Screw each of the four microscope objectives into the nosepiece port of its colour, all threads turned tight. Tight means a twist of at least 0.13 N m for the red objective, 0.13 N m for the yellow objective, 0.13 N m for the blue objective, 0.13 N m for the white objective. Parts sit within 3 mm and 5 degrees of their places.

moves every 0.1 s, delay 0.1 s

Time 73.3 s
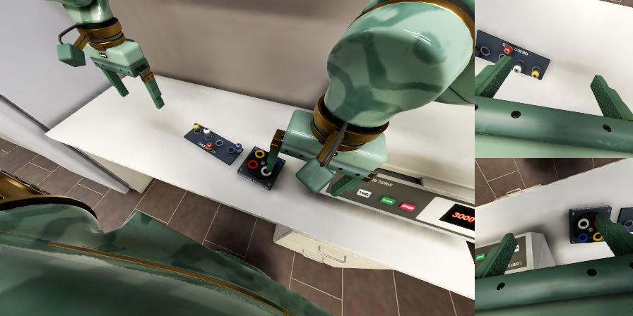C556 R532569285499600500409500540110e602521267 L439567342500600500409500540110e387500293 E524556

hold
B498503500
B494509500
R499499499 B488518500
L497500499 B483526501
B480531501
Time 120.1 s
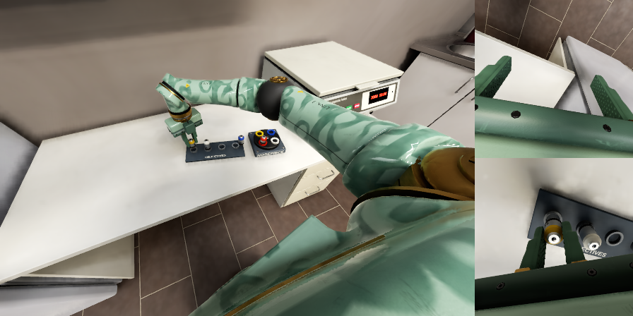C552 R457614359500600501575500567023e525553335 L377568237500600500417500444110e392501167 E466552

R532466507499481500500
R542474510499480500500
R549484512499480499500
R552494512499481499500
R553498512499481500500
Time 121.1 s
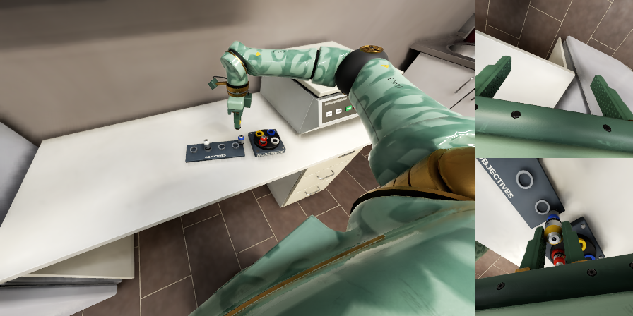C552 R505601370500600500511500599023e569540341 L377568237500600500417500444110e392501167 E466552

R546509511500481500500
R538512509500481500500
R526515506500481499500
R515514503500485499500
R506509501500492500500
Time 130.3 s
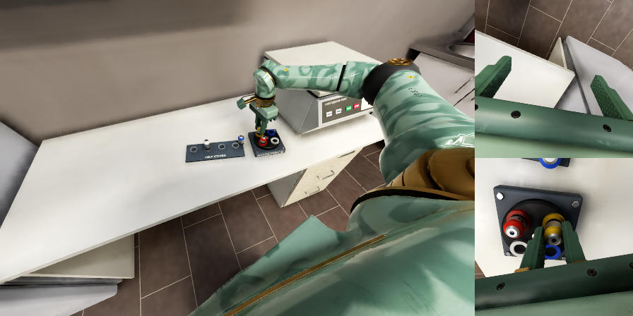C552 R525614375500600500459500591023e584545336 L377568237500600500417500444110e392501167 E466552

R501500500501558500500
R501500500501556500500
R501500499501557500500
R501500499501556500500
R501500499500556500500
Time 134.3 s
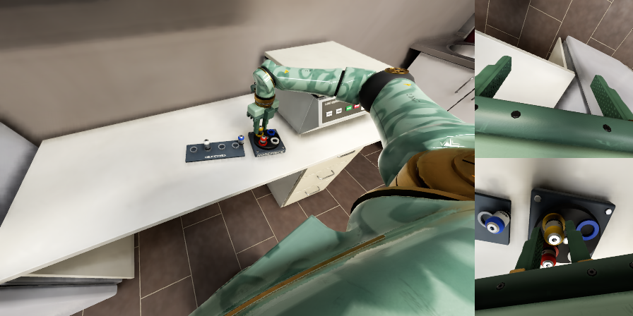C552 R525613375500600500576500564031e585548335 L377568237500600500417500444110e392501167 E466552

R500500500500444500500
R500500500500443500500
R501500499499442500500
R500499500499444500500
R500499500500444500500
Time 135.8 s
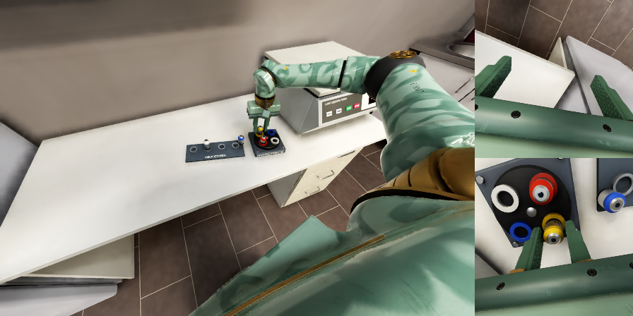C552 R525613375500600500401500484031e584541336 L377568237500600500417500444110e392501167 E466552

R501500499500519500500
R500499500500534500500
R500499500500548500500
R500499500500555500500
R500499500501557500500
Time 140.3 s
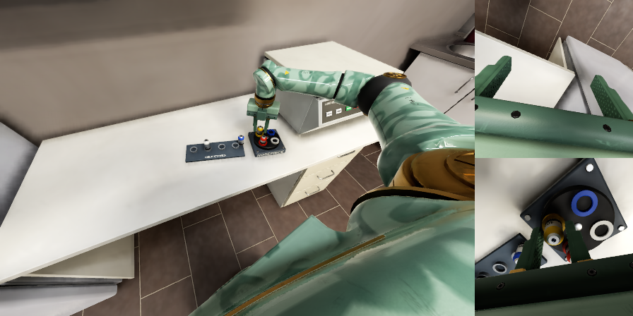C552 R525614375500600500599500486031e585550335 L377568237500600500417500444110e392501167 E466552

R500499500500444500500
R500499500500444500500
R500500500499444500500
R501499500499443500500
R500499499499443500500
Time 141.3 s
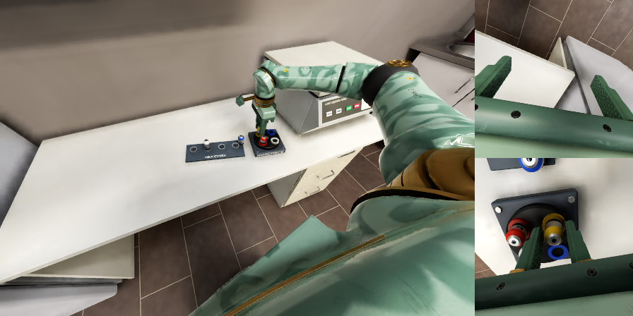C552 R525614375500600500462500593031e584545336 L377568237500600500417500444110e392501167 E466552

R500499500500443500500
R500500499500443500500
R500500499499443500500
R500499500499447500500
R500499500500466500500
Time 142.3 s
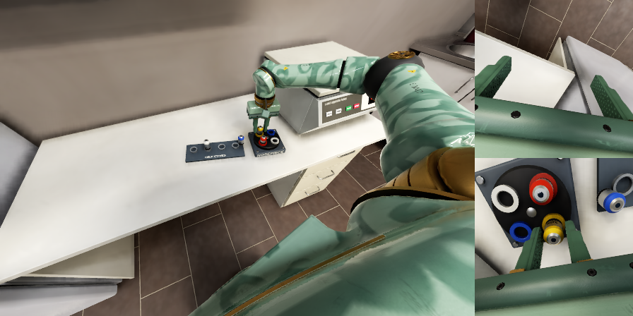C552 R525614375500600500401500484031e583541336 L377568237500600500417500444110e392501167 E466552

R500500500500535500500
R500500500501548500500
R500500500501555500500
R500500500501557500500
R500500500501557500500
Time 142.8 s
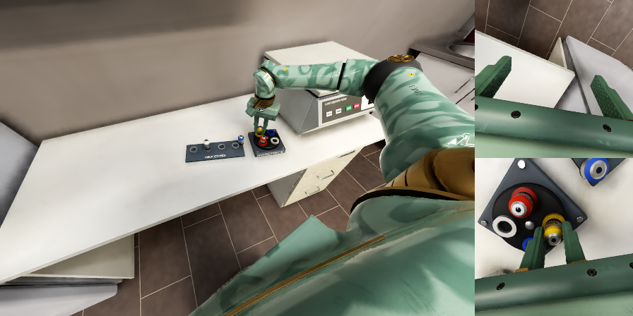C552 R525614375500600500413500550023e584543336 L377568237500600500417500444110e392501167 E466552

R501500500501556500500
R500500500501556500500e500501500
R500500500501557500500
R500500500501556500500
R500500499501556500500
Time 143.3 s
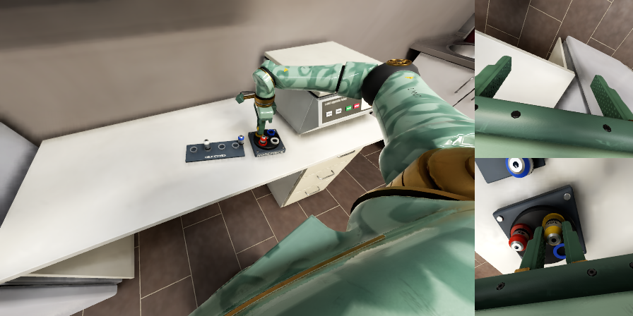C552 R525614375500600500500500600023e584545336 L377568237500600500417500444110e392501167 E466552

R500500499501557500500
R500500499501556500500
R500500499501556500500
R500500499501557500500
R500500499501556500500
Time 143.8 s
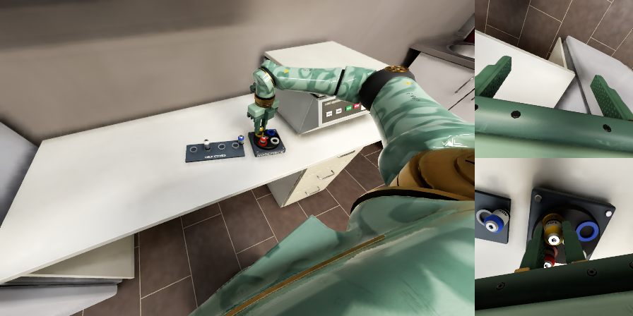C552 R525614375500600500587500550023e584548335 L377568237500600500417500444110e392501167 E466552

R500500499501556500500
R500500499501556500500
R500500499500557500500
R500500499500557500500
R500500499500556500500
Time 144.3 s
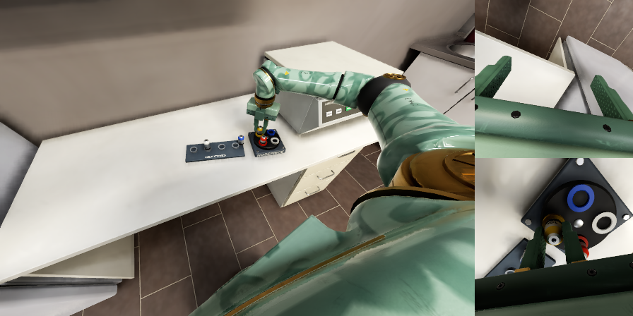C552 R525614375500600500586500450023e585552335 L377568237500600500417500444110e392501167 E466552

R500500499500556500500
R500500499501556500500
R500500499501557500500
R500500499500556500500
R500500499500557500500e499504499
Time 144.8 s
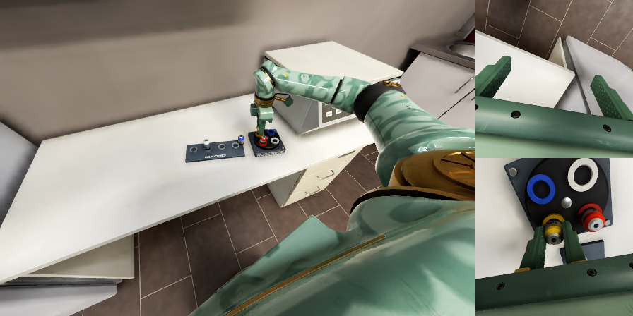C552 R525614375500600500500500400023e585555334 L377568237500600500417500444110e392501167 E466552

R500500499501553500500
R500500499501533500500
R500499499500512500500
hold
hold
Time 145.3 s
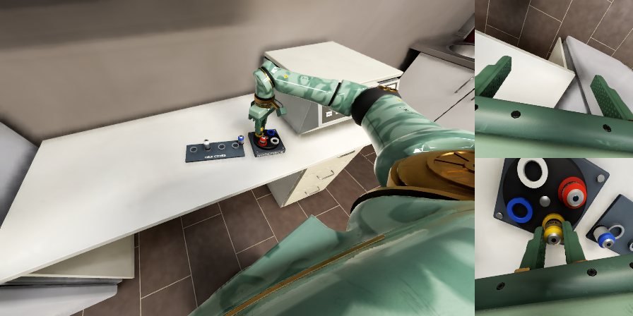C552 R525614375500600500434500424023e584557334 L377568237500600500417500444110e391501167 E466552

R500499499500492500510
R500499499500482500508
R500499500500467500500
R500500500500454500500
R501500500499449500500
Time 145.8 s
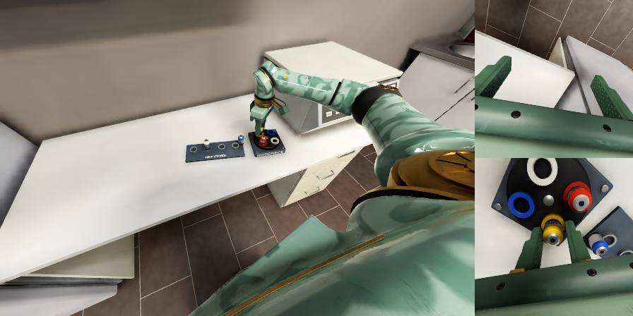C552 R525614375500600500457500410031e584556334 L377568237500600500417500444110e391501167 E466552

R501499500499448500500
R500499500500448500500
R500499500500446500500
R501499500500447500500
R501499500499448500500
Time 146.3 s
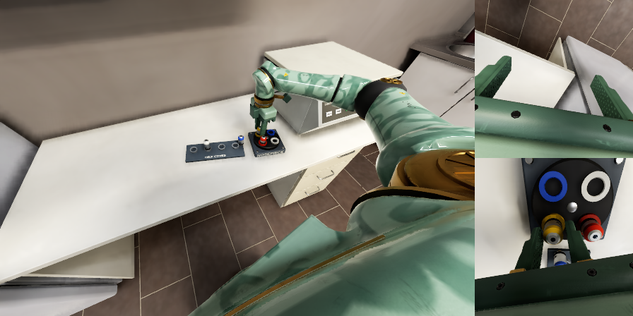C552 R525614375500600500549500413031e584553335 L377568237500600500417500444110e391501167 E466552

R500500499499448500500
R499500500500448500500
R500499500500447500500
R501499500500447500500
R500499499499448500500
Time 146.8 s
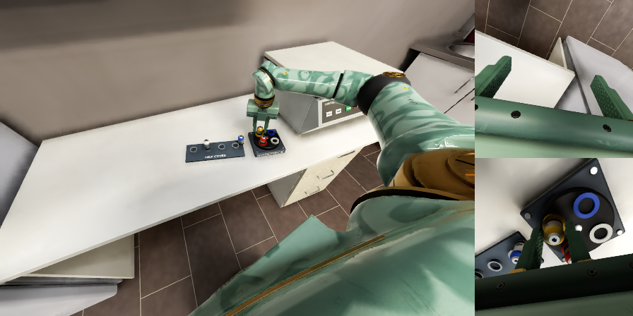C552 R525614376500600500600500492031e584550335 L377568237500600500417500444110e391501167 E466552

R500500499499448500500
R500499500499447500500
R501500500500447500500
R500499500500448500500
R500499500499448500500
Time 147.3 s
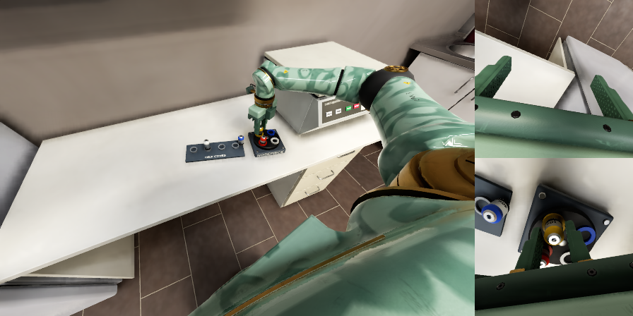C552 R525614375500600500562500578031e584547336 L377568237500600500417500444110e391501167 E466552

R500499500499448500500
R501500499499447500500
R500500499500447500500
R500500500500447500500
R501499500499448500500
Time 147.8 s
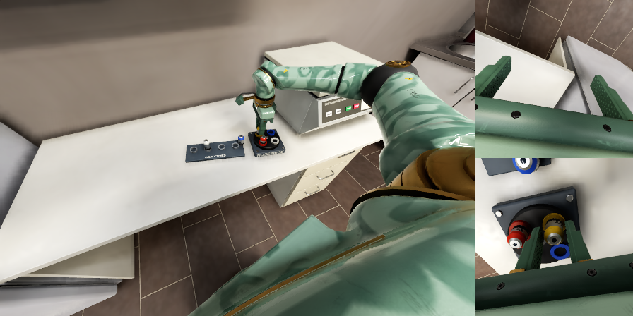C552 R525614375500600500470500595031e584545336 L377568237500600500417500444110e391501167 E466552

R500499500499447500500
R500500500499448500500
R500499500499448500500
R500499499500448500500
R500499499500450500500
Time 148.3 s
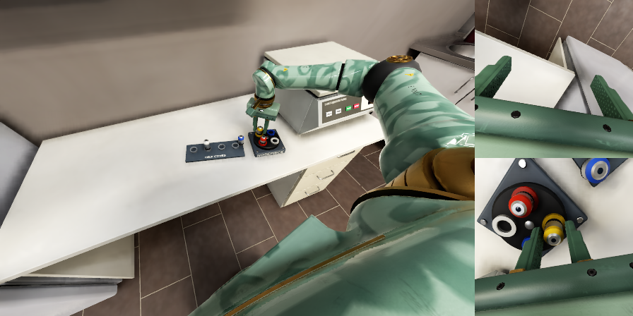C552 R525614376500600500405500530031e584543336 L377568237500600500417500444110e391501167 E466552

R501499500499469500500
R501500500
hold
hold
R500499500501506500489
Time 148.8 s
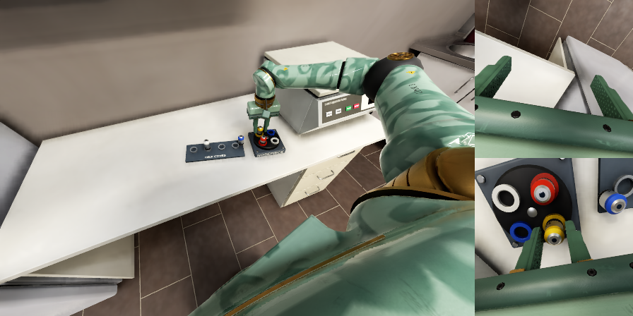C552 R525614375500600500402500482031e583542336 L377568237500600500417500444110e391501167 E466552

R500499500501514500500
R500499500500531500500e500499500
R500499499500547500500
R500499499501555500496
R500499499501556500500
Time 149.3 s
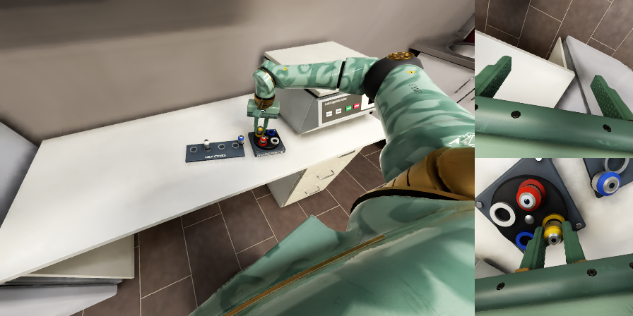C552 R525614375500600500403500525023e583542336 L377568237500600500417500444110e392501167 E466552

R500499499501556500500
R500499500501556500500
R500499500501556500500
R500499499501555500500
R500499499501556500500
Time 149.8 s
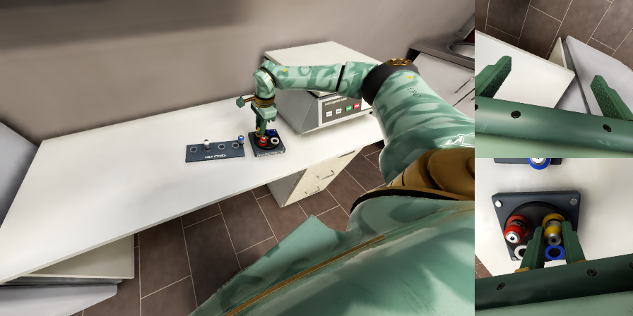C552 R525614375500600500472500596023e584545336 L377568237500600500417500444110e392501167 E466552

R500499499501556500500
R500499499501556500500
R500500499501555500500
R500500499501556500500
R500500499501556500500e500502500
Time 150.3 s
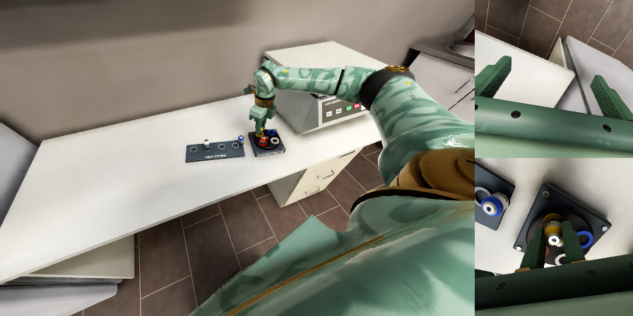C552 R525614375500600499568501574023e584548335 L377568237500600500417500444110e392501167 E466552

R500500499501555500500
R500500499501556499500
R500500499501555499500
R500500499501556500500
R500500499500555500500
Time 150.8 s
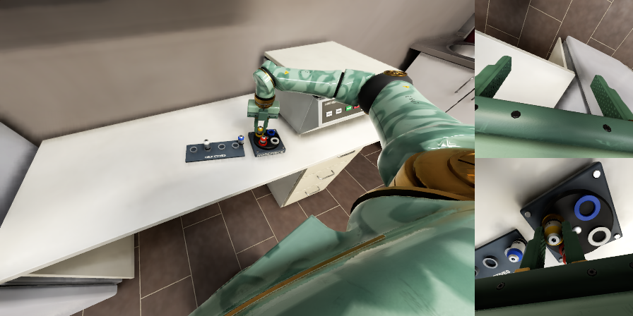C552 R525614375500600500598500479023e585550335 L377568237500600500417500444110e392501167 E466552

R500500499500555500500
R500500499500547500500
R500500499500536500500
R500499499500524500500
R500499499500514500500
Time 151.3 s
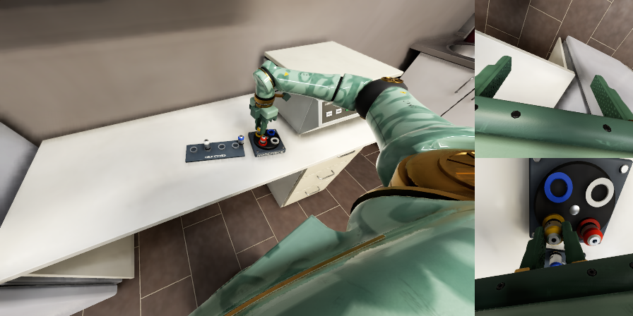C552 R525614375500600500545500411023e585553335 L377568237500600500417500444110e392501167 E466552

R500499500500507500500
hold
hold
R501499500500501500519
hold
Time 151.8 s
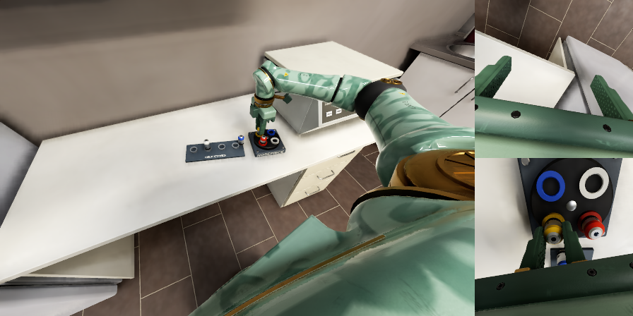C552 R525614375500600500534500406023e584554334 L377568237500600500417500444110e392501167 E466552

hold
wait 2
R500498499
R500494499500496500500
R500488500500489500500
R499480499500485500500
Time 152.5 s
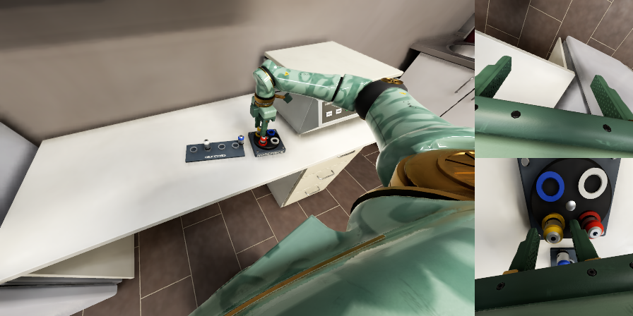C552 R525613375500600500535500406042e585553334 L377568237500600500417500444110e392501167 E466552

R496472497500484500500
R487475493500483500500
R475487488500483500500
R468498484500483500500
R466503483500483500500
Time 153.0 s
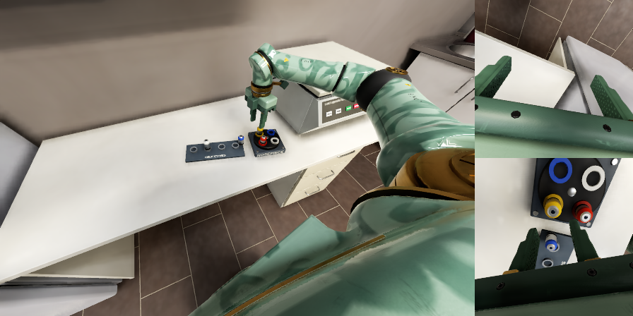C552 R519603373500600500561500421042e582549336 L377568237500600500417500444110e391501167 E466552

R471507486500484500500
R479511490500484500500
R488512493500487500500
R495508497
R499503499
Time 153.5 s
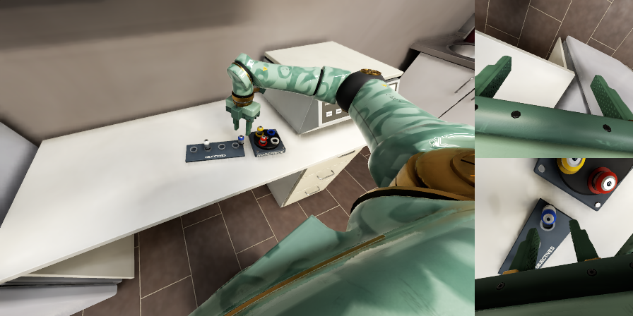C552 R506607366500600500582500442042e573551339 L377568237500600500417500444110e392501167 E466552

R501501500500500500500
hold
hold
R500499500
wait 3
R500499499
hold
R500499500
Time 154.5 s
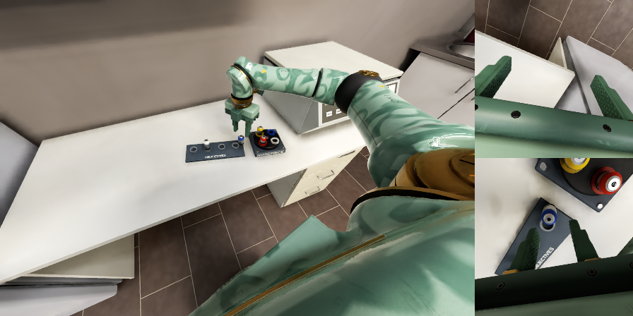C552 R505608366500600500582500443042e573551339 L377568237500600500417500444110e392501167 E466552

hold
R500501500
R500507504
R499515508
R499521506
R501523501
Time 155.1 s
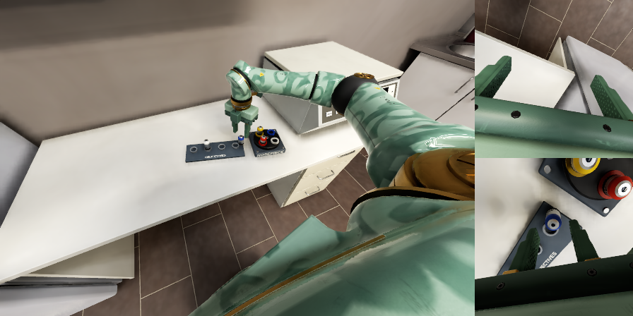C552 R505612368500600500582500443042e572553339 L377568237500600500417500444110e392501167 E466552

R501519499
R500513500
R500507500
hold
hold
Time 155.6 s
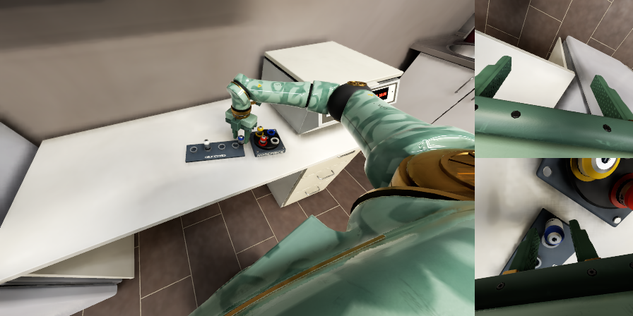C552 R505620368500600500582500443042e571557338 L377568237500600500417500444110e392501167 E466552

hold
R500499500500500500477
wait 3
R501499499500500500495
R500498499
R500494500500496500500
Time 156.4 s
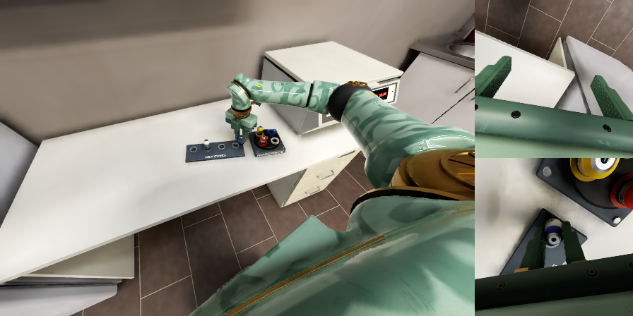C552 R505620368500600500582500443023e571557338 L377568237500600500417500444110e392501167 E466552

R500489500500488500500
R502481500500482500500
R504472500499481500500
R510465503499481500500
R518462505500480500500
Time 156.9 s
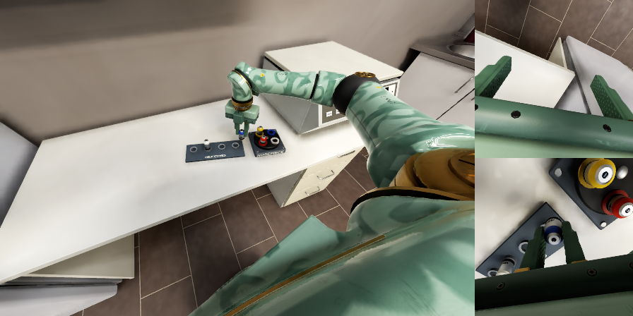C552 R506610369500600500594500466023e572552339 L377568237500600500417500444110e392501167 E466552

R527466507500480500500
R536474510499481500500
R541485512499481500500
R543494512500481500500
R541503511500481500500
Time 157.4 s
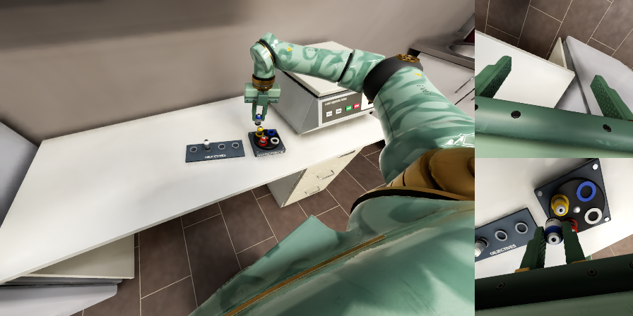C552 R523597374499600500600501502023e584543336 L377568237500600500417500444110e392501167 E466552

R536513510500480500500
R525521507500480499500
R513523504500481499500
R505518501500485500500
R502510499
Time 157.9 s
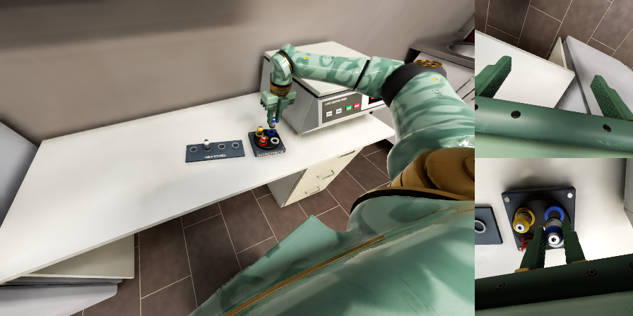C552 R537606378500600500593500537023e593543332 L377568237500600500417500444110e392501167 E466552

R501504499500498500500
R500501500
hold
hold
hold
R500503499
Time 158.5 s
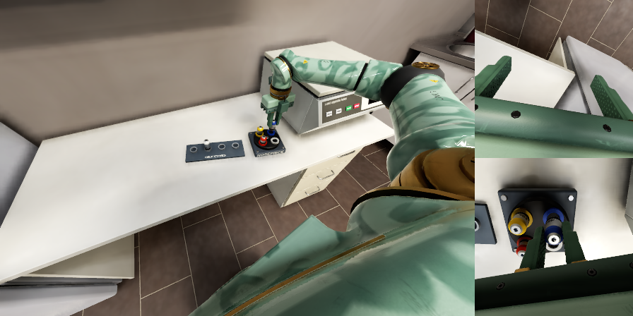C552 R537608378500600500591500541023e593544332 L377568237500600500417500444110e392501167 E466552

R500507499
R500507500
R500505500
R500505500501500500500
R500504499
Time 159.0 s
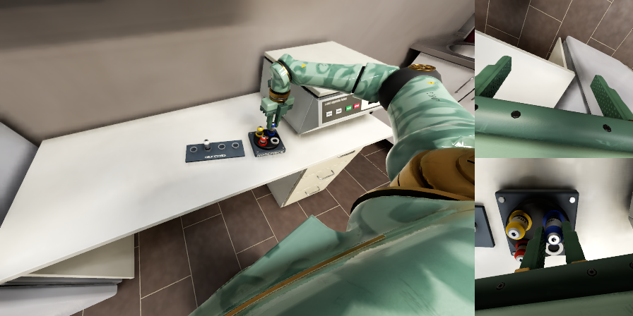C552 R537611378500600500591500541023e592545332 L377568237500600500417500444110e392501167 E466552

R500502499
hold
hold
R500501499500514500500
R500501499500528500500
R500501499500540500500
